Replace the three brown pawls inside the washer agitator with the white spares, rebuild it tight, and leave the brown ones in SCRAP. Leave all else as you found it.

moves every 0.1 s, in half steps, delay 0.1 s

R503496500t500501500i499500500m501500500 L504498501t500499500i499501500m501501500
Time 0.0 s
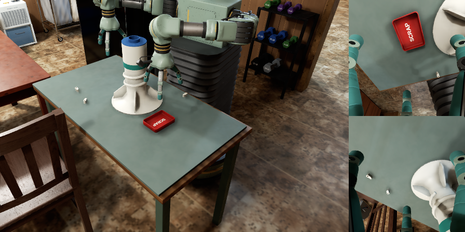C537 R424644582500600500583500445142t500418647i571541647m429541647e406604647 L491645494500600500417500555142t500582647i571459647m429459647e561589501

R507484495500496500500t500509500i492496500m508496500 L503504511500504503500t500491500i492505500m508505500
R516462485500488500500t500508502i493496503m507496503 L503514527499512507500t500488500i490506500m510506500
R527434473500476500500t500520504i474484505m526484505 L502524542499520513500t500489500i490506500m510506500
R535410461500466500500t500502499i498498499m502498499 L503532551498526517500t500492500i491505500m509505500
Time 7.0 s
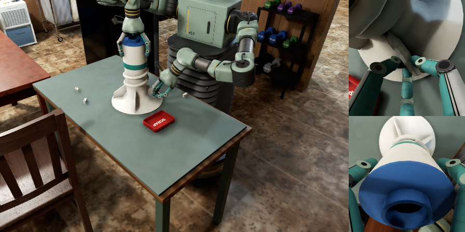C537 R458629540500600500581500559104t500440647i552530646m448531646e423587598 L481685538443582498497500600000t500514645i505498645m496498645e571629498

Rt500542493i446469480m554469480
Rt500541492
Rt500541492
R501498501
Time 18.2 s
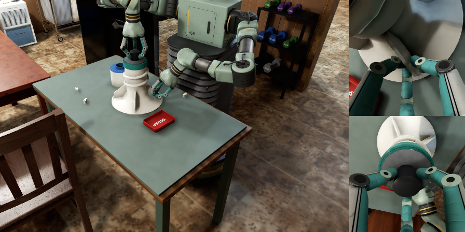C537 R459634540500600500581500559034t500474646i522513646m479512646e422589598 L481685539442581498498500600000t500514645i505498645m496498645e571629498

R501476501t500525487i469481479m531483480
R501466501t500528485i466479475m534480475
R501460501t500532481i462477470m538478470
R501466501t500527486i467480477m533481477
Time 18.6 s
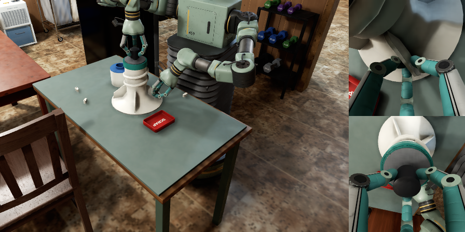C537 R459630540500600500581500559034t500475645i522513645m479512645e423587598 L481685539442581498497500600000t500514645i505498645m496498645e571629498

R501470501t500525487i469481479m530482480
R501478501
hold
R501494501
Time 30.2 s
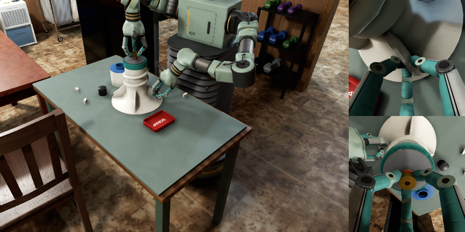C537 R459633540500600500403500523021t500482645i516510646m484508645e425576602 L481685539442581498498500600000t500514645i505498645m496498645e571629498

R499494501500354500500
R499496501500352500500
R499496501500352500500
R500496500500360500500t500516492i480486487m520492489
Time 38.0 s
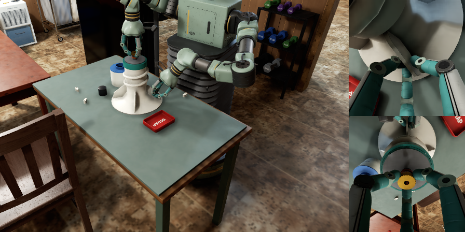C537 R458632540500600500456500410024t500480646i518509646m483509646e427572602 L481685539442581498498500600000t500514645i505498645m496498645e571629498

R501496501500582500500t500497500i502501500m497502500
R501498501500620500500t500497500i502501500e495516493
R501498501500634500500
R501498501500638500500i502501500m497501500
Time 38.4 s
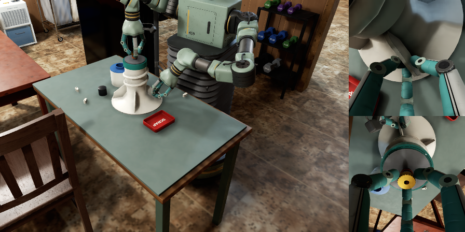C537 R458632540500600500422500438030t500477646i520510646m481511646e427573602 L481685539442581498498500600000t500514645i505498645m496498645e571629498

R501498501500640500500t500498500i502502500
R500498503500640503500m497501500
R500498503501640501500m498501500
R501498501500640500500i501501500
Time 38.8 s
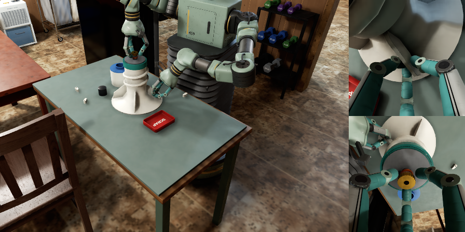C537 R458632540500600500401500512035t500475646i522512646m478512646e426575602 L481685539442581498498500600000t500514645i505498645m496498645e571629498

R501498501500640500500t500499500
R501498501499640501500
R503498503499640501500e495520490
R501498501499640501500
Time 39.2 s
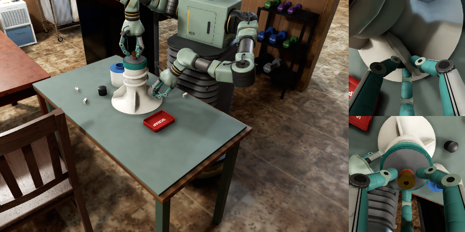C537 R458632540500600500439500579037t500474646i523513646m477513646e425577601 L481685539442581498498500600000t500514645i505498645m496498645e571629498

R501498501500640500500
R501498501500640500500
R501498501500640500500
R501498501500640500500
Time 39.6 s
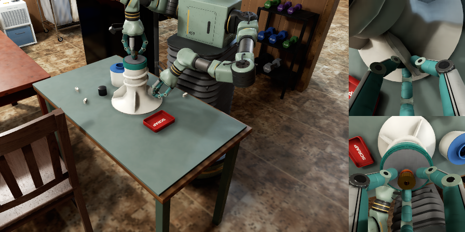C537 R458632540500600500513500599037t500474646i523513646m477513646e424580601 L481685539442581498498500600000t500514645i505498645m496498645e571629498

R501498501500638500500
R501498501500638500500
R501498501500638500500
R503498503501640501500
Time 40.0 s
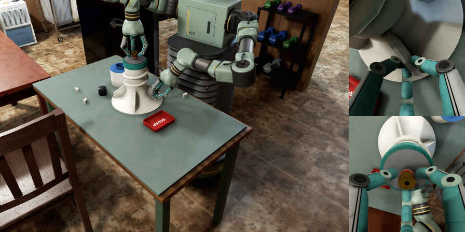C537 R458632540500600500579500561037t500474646i523513646m477513646e423583600 L481685539442581498498500600000t500514645i505498645m496498645e571629498

R501498501501640501500e498530487
R503496500500640500500
R503498500500640500500
R501498501500640500500
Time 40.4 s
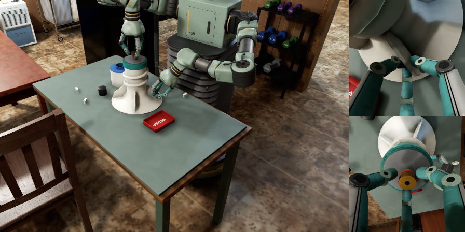C537 R458632540500600500599500486037t500474646i523513646m477513646e423587599 L481685539442581498498500600000t500514645i505498645m496498645e571629498

R501498501500640500500
R501498501500640500500
R501498501500640500500t500503500i496498500m503499500
R501498501501638501500m504498500
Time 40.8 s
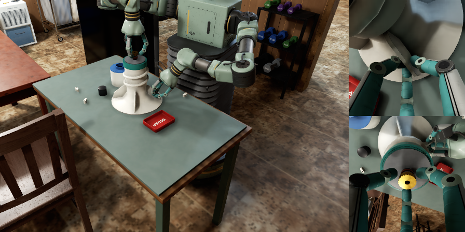C537 R458632540500600500560500420037t500474646i523513646m477513646e422591597 L481685539442581498498500600000t500514645i505498645m496498645e571629498

R501498501501632501500t500503500i496498500
R501498501500596503500t500503501i496498500m504498500
R503498503499556501500t500503501i496498500m504498500
Rt500504500
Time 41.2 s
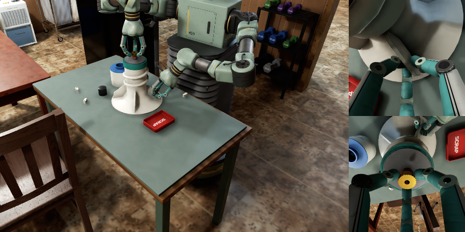C537 R458632540500600501496501400028t500478646i519511647m481511646e422595595 L481685539442581498498500600000t500514645i505498645m496498645e571629498

Rt500502499i497498498m502499499
R501498501t500508496i488493494m511494494
Rt500513493i481489489m518489489
Rt500515492i479488487m520488488
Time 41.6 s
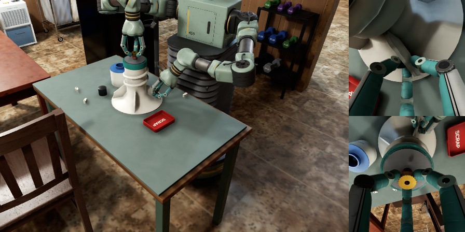C537 R458632540500600500491500400023t500480646i517509646m483510646e422595595 L481685539442581498498500600000t500514645i505498645m496498645e571629498

hold
Ri479489487m519490489
hold
R503494503
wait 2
R503494500500456500500
R503494500500412500500
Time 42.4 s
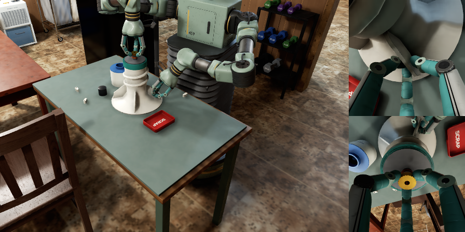C537 R458632540500600500491500400022t500481645i517509646m484509645e422596595 L481685539442581499498500600000t500514645i505498645m496498645e571629498

R501494501500376500500
R503494503500364500500t500513494i481488489m520492490
R503494503500362500500m520493490e502476507
R503494503501360499500
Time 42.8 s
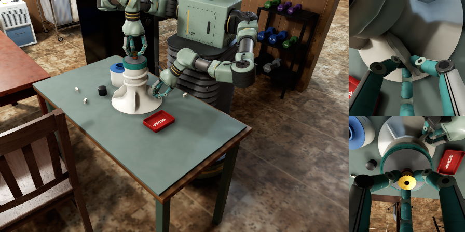C537 R458632540500600500546500411022t500481645i516510646m483508645e422592597 L481685539442581498498500600000t500514645i505498645m496498645e571629498

R501494501501360499500i482488489m520493489
R501494501500360500500t500515493i479486487m523491487
R501494501500360500500t500518491i476485484m525490484
R503494503500360500500t500514493i480487487m521492488
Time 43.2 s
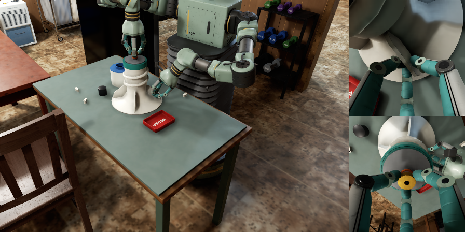C537 R458632540500600501595500470022t500481645i516509646m483508645e423588598 L481685539442581498498500600000t500514645i505498645m496498645e571629498

R503494503500360500500t500516492i477486485m524490486
R503494503500360500500t500518490i475484482m526489483
R500494503500360500500t500520489i473484481m527488482
R501494501500360500500
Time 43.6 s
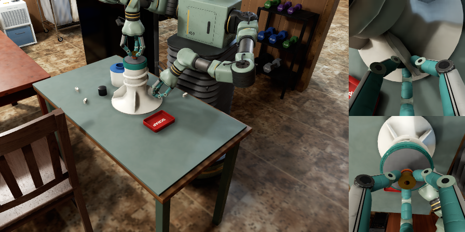C537 R458632540500600500588500547021t500481645i516509646m484508645e423583599 L481685539442581499498500600000t500514645i505498645m496498645e571629498

R501494501500360500500t500519490m527489482
R501494501500360500500
R500494503500360500500
R500494503500360500500
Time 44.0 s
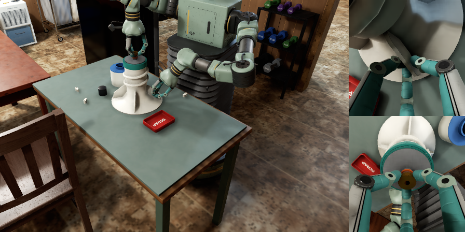C537 R458632540500600501529500596021t500481645i516510646m484508645e424580600 L481685539442581498498500600000t500514645i505498645m496498645e571629498

R500494503500360500500
R501494501500360500500
R501494501500360500500
R501494501500360497500
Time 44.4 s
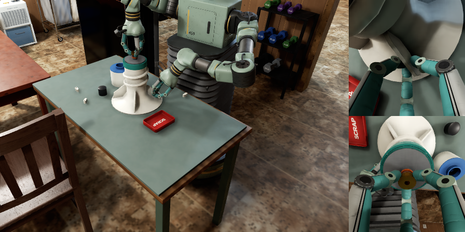C537 R458632540499600501452499588021t500481645i516510646m484508645e425577601 L481685539442581498498500600000t500514645i505498645m496498645e571629498

R501494501501360499500
R501494501500360500500i473483481m528490482
R501494501500360500500
R501494501500358500500
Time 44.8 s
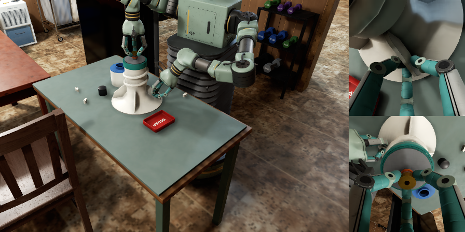C537 R458632540500600501404500528021t500481645i516509646m484509645e426574602 L481685539442581498498500600000t500514645i505498645m496498645e571629498

R501494501501358499500
R503492500500360500500
R503494500500360500500
R503494500500368500500t500514493i479487487m521491488
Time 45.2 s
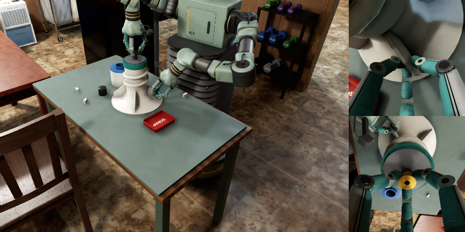C537 R458632540500600501413500451021t500481645i517509646m484509645e427573602 L481685539442581498498500600000t500514645i505498645m496498645e571629498

R503494500500404500500t500505498i492495497m508497497
R503494500500454500500t500499500i501500500m499500500
R503494500500524500500t500498500i502501500m499501500
R501496501500582500500t500497499i503501499m498502499e495514493
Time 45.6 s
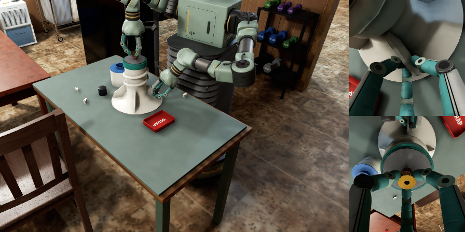C537 R458632540500600500455500410024t500480646i517510647m483509646e427571603 L481685539442581498498500600000t500514645i505498645m496498645e571629498

R501496501500620500500i503502499m498502499
R501498501500634500500t500498500
R501500501500638500500t500499500i503502500m498501500
R503498503500640500500t500498501i502501501m498502501
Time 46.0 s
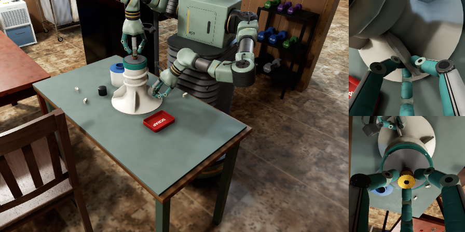C537 R458631540500600500416500446030t500477645i520511646m481511645e426573602 L481685539442581498498500600000t500514645i505498645m496498645e571629498

R502498504500640500500
R501498501500640500500t500498501i501501501m498501501
R501498501500638500500m498501501
R501498501500638500500
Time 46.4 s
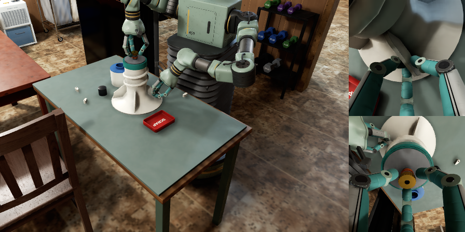C537 R458631540500600500402500521034t500475646i522513646m479512646e426575602 L481685539442581498498500600000t500514645i505498645m496498645e571629498

R501498501499638501500
R501498501499640501500t500499500
R501498501500640500500
R501498501500640500500
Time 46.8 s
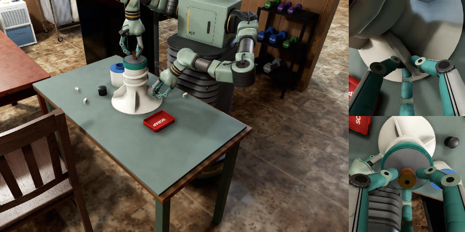C537 R458631540500600500446500584036t500474646i522513647m477513647e425577601 L481685539442581498498500600000t500514645i505498645m496498645e571629498

R501498501500638500500
R501498501501638501500
R501498501500638500500
R501498501500640500500e497526489
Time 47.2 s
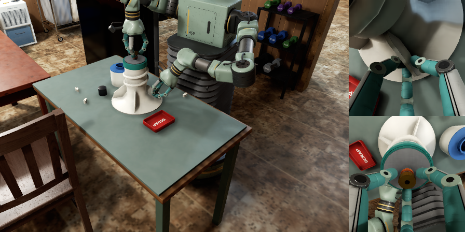C537 R458631540500600500521500598036t500474646i522513647m477513647e424579601 L481685539442581498498500600000t500514645i505498645m496498645e571629498

R501498501500640500500
R503498503500640500500
R501498501501640501500
R501498501501638501500
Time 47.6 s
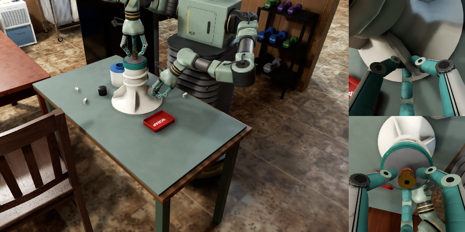C537 R458631540500600500584500554036t500474646i522513647m477513647e423583600 L481685539442581498498500600000t500514645i505498645m496498645e571629498

R501498501501638501500
R501498501499638501500
R501498501499640501500
R501498501499640501500
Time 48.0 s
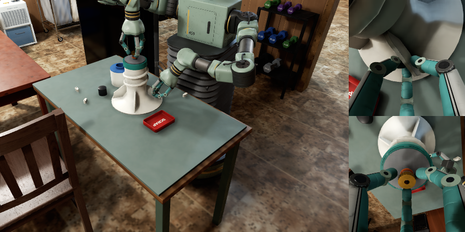C537 R458631540500600501598500478036t500474646i522513647m477513647e423586598 L481685539442581498498500600000t500514645i505498645m496498645e571629498

R501498501500640500500
R501498501500638500500t500503500i496498500m504498500e499534486
R501498501500638500500t500504500
R501498501500632500500i495497500m504497500
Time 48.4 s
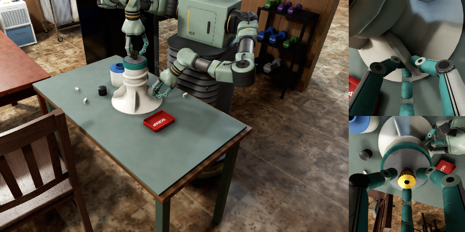C537 R458631540500600500553500415036t500474646i522513647m478513647e422590597 L481685539442581498498500600000t500514645i505498645m496498645e571629498

R503498503500596500500t500504501i495497500m505497500
R503498503500554500500t500504501
R501498501t500504500i499500500
R501498501500506500500t500505497i491496496m508496496
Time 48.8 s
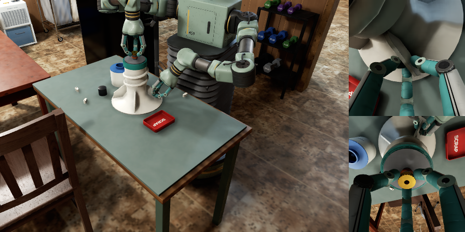C537 R458631540500600500495500400025t500479647i518510647m482510647e422594595 L481685539442581498498500600000t500514645i505498645m496498645e571629498

Rt500511494i482491490m516490490
Rt500511494i481490490m517489490
Rt500512494i480490489m517489490
Rt500513493i479490488m519488489
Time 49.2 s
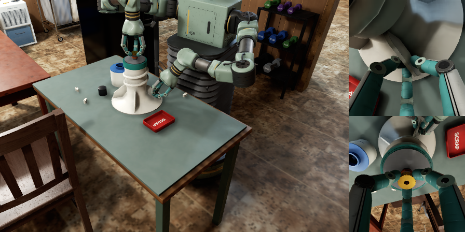C537 R458631540500600500493500400022t500481646i517508646m484510646e422595595 L481685539442581499498500600000t500514645i505498645m496498645e571629498

R501496501500476500500m519488488
R501496501500434500500i479491488
R501496501500394500500
R500496503500372500500
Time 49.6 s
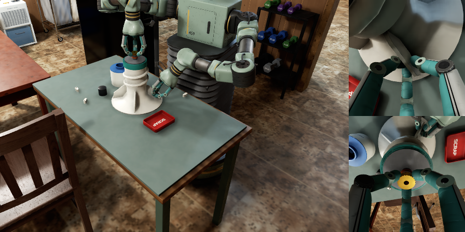C537 R459632540500600501513501401022t500481645i516508646m483509646e422594596 L481685539442581498498500600000t500514645i505498645m496498645e571629498

R500496503500364500500t500515493i479490487m522489487
R500496503500362500500
R500494500500360500500t500517492i476488485m524487485
R500496500500360500500t500519490i474487483m527486482
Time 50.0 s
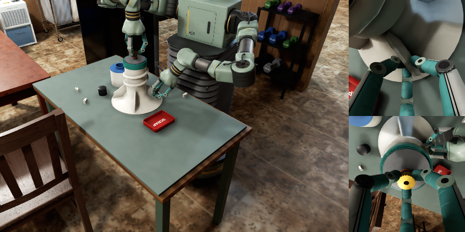C537 R459632540500600501578501437022t500481645i516508646m483509646e423589597 L481685539442581498498500600000t500514645i505498645m496498645e571629498

R500494500500360500500t500513494i480490489m521490488
R500496500500360500500t500515492i477489486m523488486
R501494501500360500500t500517491i475488484m525486483
R501496501500360500500t500520489i472486481m528485481
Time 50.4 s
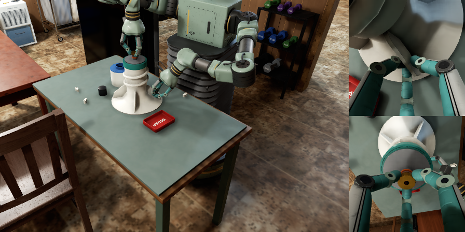C537 R458631540500600501599500511021t500481645i516508646m484509646e423584599 L481685539442581498498500600000t500514645i505498645m496498645e571629498

R501496501500362500500
R503496500500362500500t500514493i478490487m522488487e504488501
R503494500500360500500t500512494i480491489m520489488
R503494500501360499500
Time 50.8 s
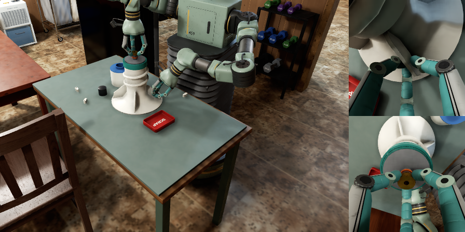C537 R458631540500600500554500584021t500481645i516508646m483509646e424581600 L481685539442581498498500600000t500514645i505498645m496498645e571629498

R503494500501360499500t500514494i478490488m522488487
R503496500500360500500t500516492i476488485m525487484
R503496500499360499500t500513494i480490488m521490488
R504496501499360499500t500515493i477489486m523488486
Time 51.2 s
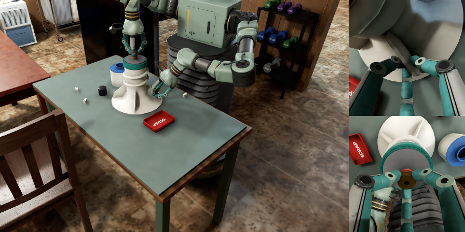C537 R458631540500600501488499599021t500481645i516508646m483509646e425578601 L481685539442582498498500600000t500514645i505498645m496498645e571629498

R503494503500360500500t500517491i474487483m526486483
R503496503500360500500t500519490i472486481m528485481
R503496503500360500500t500517491i475487483m526486483
R503494503500360500500t500519489i472486481m528485480
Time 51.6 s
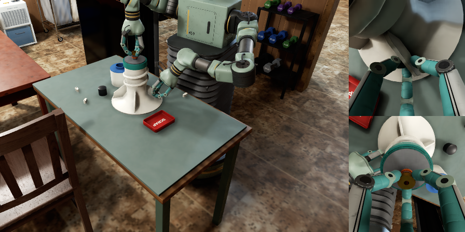C537 R458631540500600500415500553021t500481645i516508646m484509646e425575602 L481685539442581499498500600000t500514645i505498645m496498645e571629498

R503494503500360500500t500519490
R503494503500360500500
R503494503500360500500
R503494503500360500500
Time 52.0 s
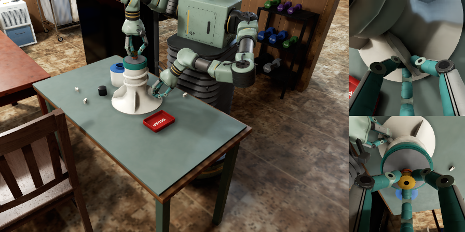C537 R458631540500600500401500487021t500481645i516508646m484509646e426574602 L481685539442581499498500600000t500514645i505498645m496498645e571629498

R503494503500362500500
R500494503501362499500
R500494503501384499500t500510496i485493492m515492492
R500494503500426500500t500499500i500499500m501500500
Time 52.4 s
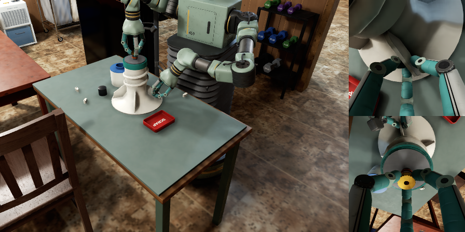C537 R458631540500600500445500416021t500481645i516508646m484509646e427572603 L481685539442581499498500600000t500514645i505498645m496498645e571629498

R500496503500490500500t500499500i501501500m499501500
R500496503500556500500t500498500i502501500m498501500
R501496501500604500500t500497499i502501499m497502499
R501498501500628500500t500496499i502502499
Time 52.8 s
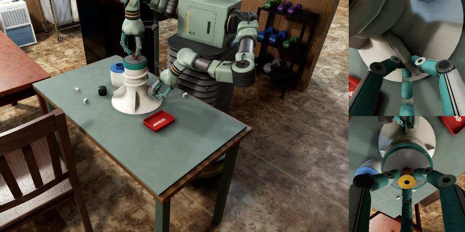C537 R458631540500600500442500419027t500479646i519509647m482511646e427571603 L481685539442581498498500600000t500514645i505498645m496498645e571629498

R501498501500634500500t500498500m497501500
R501498501500636500500i503502500
R501498501501638501500t500499501i502502500m498501500
R501498501501638501500t500498501i502502501e497516492
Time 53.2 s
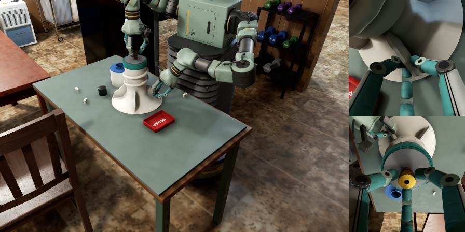C537 R458631540500600500402500481032t500476645i521511646m479512646e426573602 L481685539442581498498500600000t500514645i505498645m496498645e571629498

R501498501500638503500m499501501
R501498501499636501500t500498501m499501501
R501496501499638501500
R501496501500638500500
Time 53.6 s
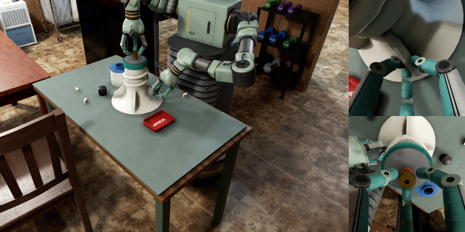C537 R458631540500600500422500563037t500474647i523513647m477513647e426575602 L481685539442581498498500600000t500514645i505498645m496498645e571629498

R501496501500638500500
R501498501500638500500
R501498501499636501500
R501498501500636500500
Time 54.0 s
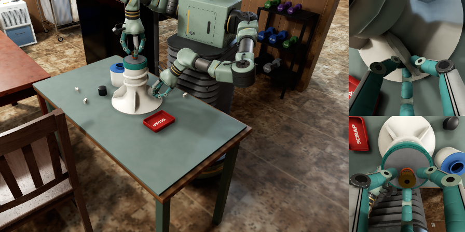C537 R458631540500600500489500599037t500474647i523513647m477513647e425577601 L481685539442581498498500600000t500514645i505498645m496498645e571629498

R501496501499636501500e495522490
R501498501500638500500
R501498501500638500500
R501498501500638500500
